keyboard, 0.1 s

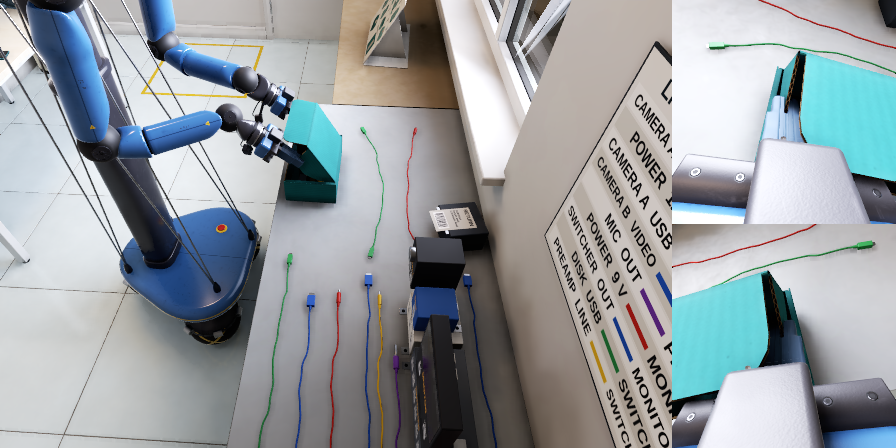R -100 829 962, 81 57 -11, -17 4 -99, 2. L -79 829 1167, 82 57 -4, -2 -4 -100, 2. Base. Camera 1720, 1 75 66, 100 -1 0

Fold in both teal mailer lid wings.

R> a3 f7 w1 k1 q1 l3 x1 L> a3 f6 w1 e1 l3 x1
